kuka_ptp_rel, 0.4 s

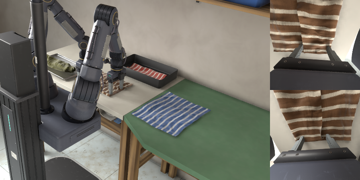R joints -42 37 -26 116 -7 36 -66, 388 -91 16, 2 0 -100, 100 1 2, 77. L joints -3 29 17 124 -44 42 -35, 356 125 16, 2 0 -100, -100 -1 -2, 84. Torso joints 418. Base. Camera -826 -1169 919, 69 54 -49, 64 -77 7

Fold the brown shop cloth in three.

R: PTP_REL {A1 -0.35, A2 -0.15, A3 -0.49, A4 -0.49, A5 -0.63, A6 -0.75, A7 0.60}
R: GRIP(62.1)
L: PTP_REL {A1 1.04, A2 -0.83, A3 1.31, A4 -2.48, A5 2.60, A6 2.81, A7 -3.12}
L: GRIP(64.0)
